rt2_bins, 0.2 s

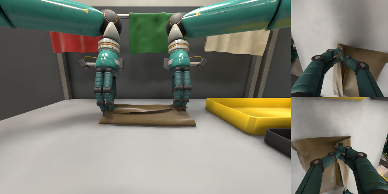R 490 -99 52, -28 0 -96, -96 1 28, 0, tips 0 -6 146, 12 3 147, -12 3 148. L 472 105 49, -27 -1 -96, 96 -1 -27, 0, tips 0 6 146, 12 -5 148, -12 -5 147. Base. Head 0 13. Camera 193 0 134, 98 0 -22, 0 -100 0

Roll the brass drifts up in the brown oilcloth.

0 133 128 121 128 128 128 254 128 128 128 128 128 128 128 128 128 133 128 122 128 128 128 254 128 128 128 128 128 128 128 128 128 128 128 128 128 128
